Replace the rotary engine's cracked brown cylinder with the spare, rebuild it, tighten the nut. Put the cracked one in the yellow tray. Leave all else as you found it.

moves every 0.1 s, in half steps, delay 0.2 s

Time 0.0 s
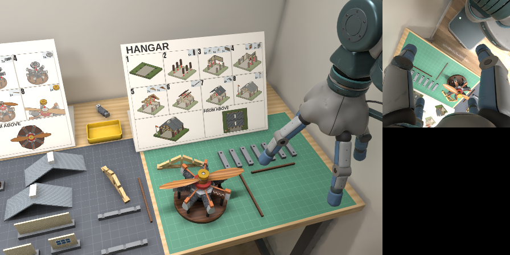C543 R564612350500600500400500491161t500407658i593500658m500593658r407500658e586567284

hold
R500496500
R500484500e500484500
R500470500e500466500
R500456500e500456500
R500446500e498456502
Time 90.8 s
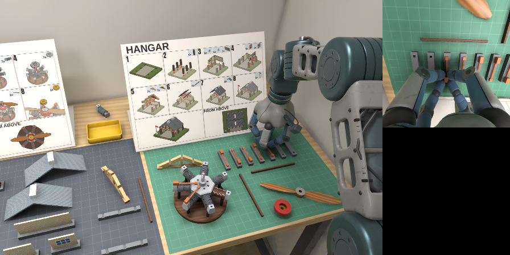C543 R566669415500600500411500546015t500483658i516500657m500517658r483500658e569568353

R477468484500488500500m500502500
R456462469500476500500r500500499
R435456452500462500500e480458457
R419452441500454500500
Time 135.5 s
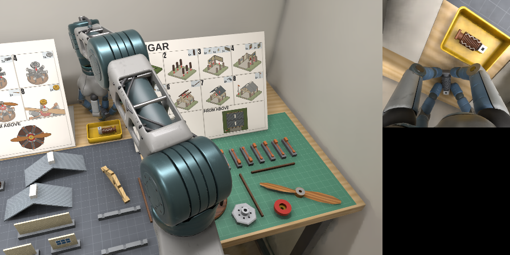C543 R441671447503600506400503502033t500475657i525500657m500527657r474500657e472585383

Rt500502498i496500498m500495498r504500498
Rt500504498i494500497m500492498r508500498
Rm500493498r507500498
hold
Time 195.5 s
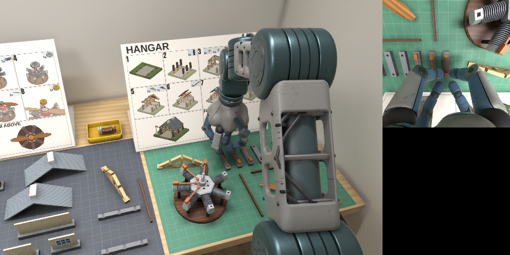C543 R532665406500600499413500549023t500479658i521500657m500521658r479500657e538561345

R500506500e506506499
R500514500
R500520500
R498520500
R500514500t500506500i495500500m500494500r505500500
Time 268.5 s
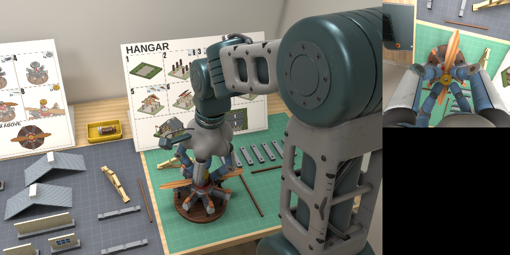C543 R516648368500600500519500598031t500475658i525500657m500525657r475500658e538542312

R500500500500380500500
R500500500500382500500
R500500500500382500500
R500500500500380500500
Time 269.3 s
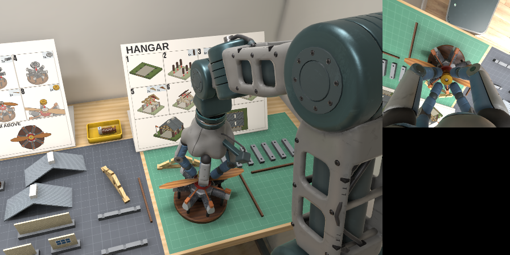C543 R516648368500600500400500500031t500475658i525500657m500525657r475500658e540543313

R498502500500380500500
R498500500500388500500t500505500i495500500m500495500r505500500
R500498500500430500500t500501500i501500500m500499500r505500500
R500500500500474500500i501500500r503500500
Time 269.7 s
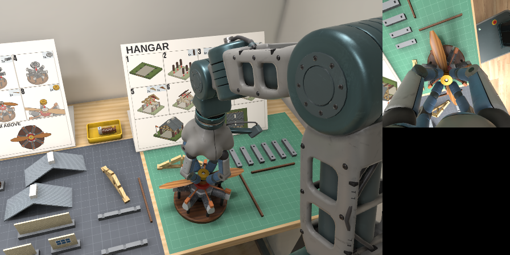C543 R516648368500600499436500423025t500479658i522500658m500522658r478500658e542544313

R500500500t500505498i492500497m500492497r507500497
Rt500509496i486500494m500486494r512500494
Rt500509496i486500494m500486493r513500493
hold
hold
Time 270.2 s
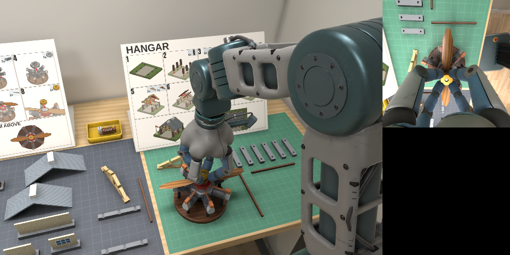C543 R516648368500600499454500411020t500481657i520500657m500520657r481500658e542544313

R502498500t500509496i487500494m500487494
Rm500486493r513500493
Ri486500494
Rt500510495i485500493m500485492r515500492
Rt500511495i484500492m500483491r516500491
Rt500511494i483500491m500482490r518500490
R502498498500524500500t500516491i475500486m500474485r525500485
R502498498500564500500t500518490i472500484m500472483r528500483
R502498498500594500500t500518490i472500483
R502498498500604500500m500471482r528500482
R500498498500606500500
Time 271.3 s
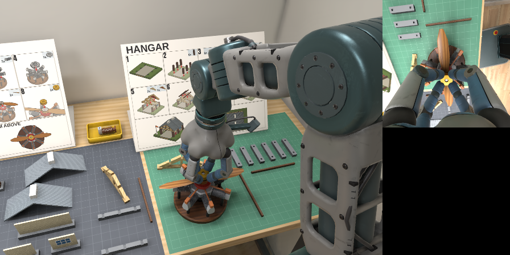C543 R516648368500600500436500423019t500482657i519500657m500519657r481500657e542544313

R500498500500606500500
R500496500500604498500e500500498
R500496500500604498500
R500498500500604500500
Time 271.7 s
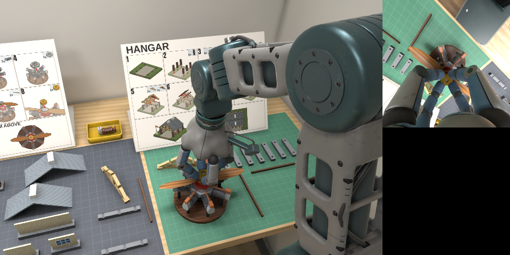C543 R516648368500600500401500489019t500482657i519500657m500519657r482500657e541543313

R500498500500604500500
R500496500500604500500
R500498500500604500500
R500498500500604500500
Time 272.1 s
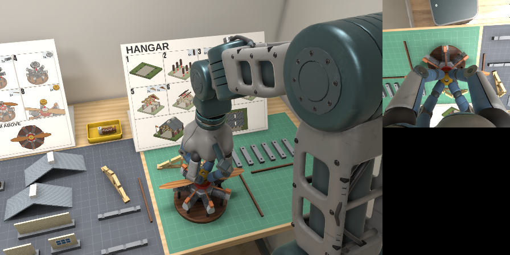C543 R516648367500600500421500561019t500482657i519500657m500519657r482500657e540543313

R500496500500604500500
R500496500500604500500
R500498500500604500500
R500498500500604500500e498500498
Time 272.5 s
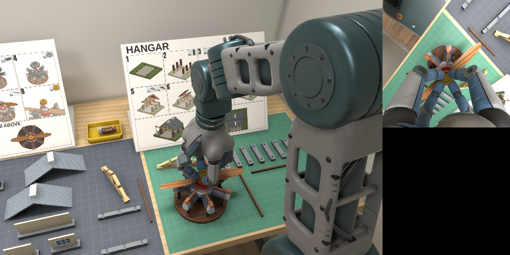C543 R516648367500600500485500599019t500482657i519500657m500519657r482500657e539542313

R500496500500604498500
R500496502500604498500
R500498502500606500500
R502498502502590500500
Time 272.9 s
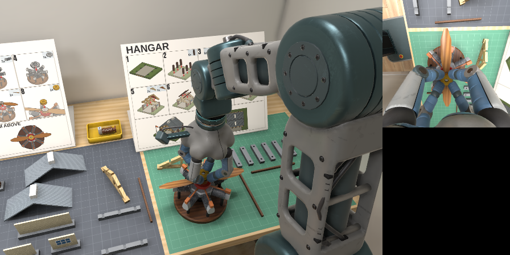C543 R516648367500600500558500581019t500482657i519500657m500519657r482500657e538542312

R502498502500562500500
R502496502500542500500
R502496502500536500500m499472483
R502498500500536500500
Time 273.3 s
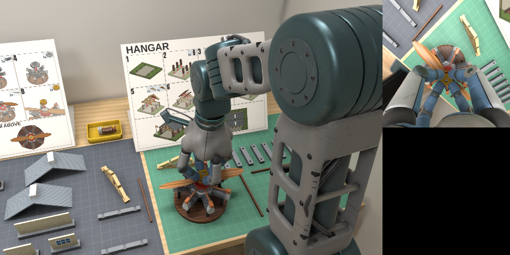C543 R516648367500600500595500531019t500482657i519500657m500519657r482500657e536541312

R502498500500534500500e504500499
R502496502500534500500
R502496502500534500500m499472483
R502498500500536500500m499472483
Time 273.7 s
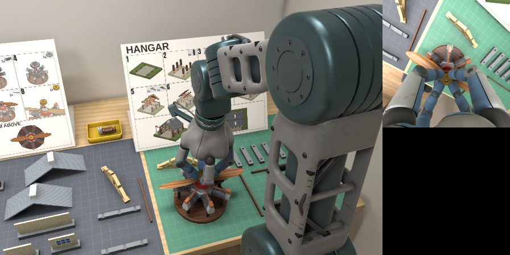C543 R516648367500600500600500505019t500482657i519500657m500519657r482500657e535541312

R502498500500536500500m499472483
R502496500500536500500m499472483
R502496500500534500500m499472483
R502498500500534500500m499472483
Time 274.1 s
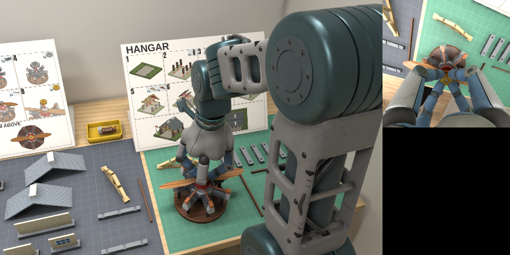C543 R516648367500600500598500479019t500482657i519500657m500519657r482500657e535541312

R502498500500536500500m498472483
R502496500500536498500m498472483
R502496500500536498500m498472483
R502498500500532500500m498472483
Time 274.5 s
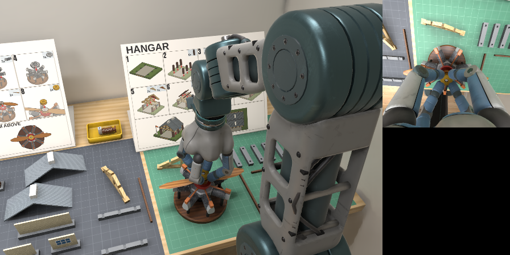C543 R516648367500600500589500455019t500482657i519500657m500519657r482500657e534540312

R502498500500524500500m498472483
R500500500500490500500m498472482
Rm498472483
Rm498472483
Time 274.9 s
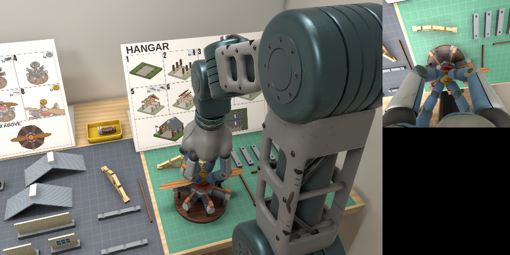C543 R516648367500600500579500438020t500481657i519500657m500519657r481500657e533540312

Rm498472483
Rm498472483
Rt500509496i485500493m499485493r515500493
R500498500t500501500i499500500m500501500r499500500
R500496500t500498500i502500500m500502500r498500500
Rt500496500i504500500m500504500r496500500
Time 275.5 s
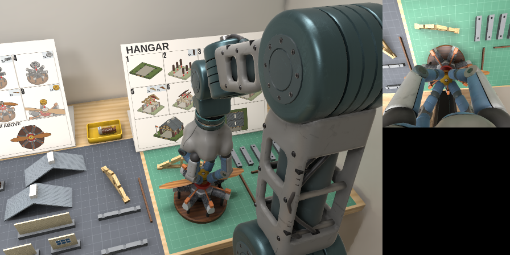C543 R516648367500600500583500445020t500481657i520500657m500520657r481500657e533540312

R500496498t500491499i508500499m500508499r492500499
R500492500t500491500i508500500m500508500r492500500
R500486500t500495500m500505500
R500480500
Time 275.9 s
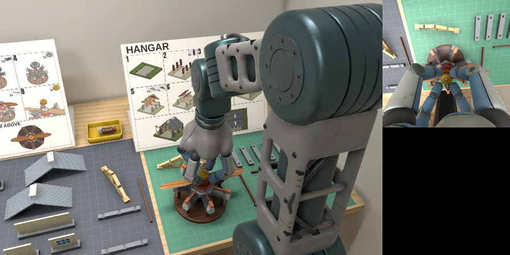C543 R516647367500600500583500444034t500474657i526500657m500526657r474500657e533540311

R500468498
R500454500
R501442496t500488500i512500500m500513500r488500500
R502432486t500476500i524500500m500525500r476500500
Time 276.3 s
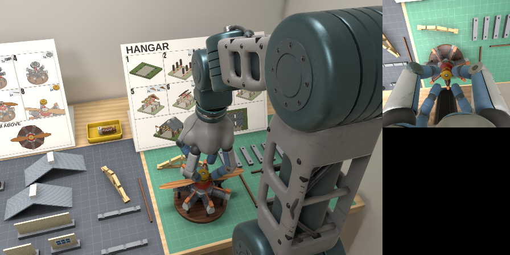C543 R516642367500600500583500444040t500470657i530500658m500529657r470500657e534540309

R502422473t500477500i523500500m500524500r477500500
R502420463t500486500
R503426457e523502445
R504440453r497500500
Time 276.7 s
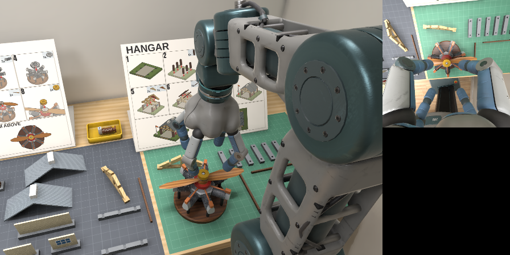C543 R516626363500600501583500444086t500447657i551500658m500552658r449500658e536539299

R504462463
R501484482i501500500
hold
hold
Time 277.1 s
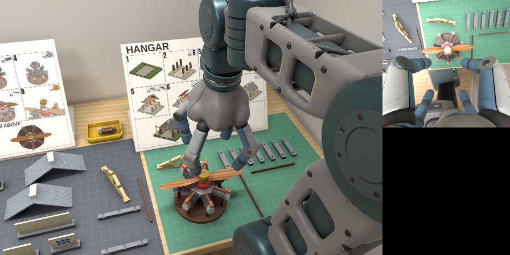C543 R517615355500600501583501444092t500445657i555500658m500555657r445500658e541540288

hold
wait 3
R498502500
hold
R500500500
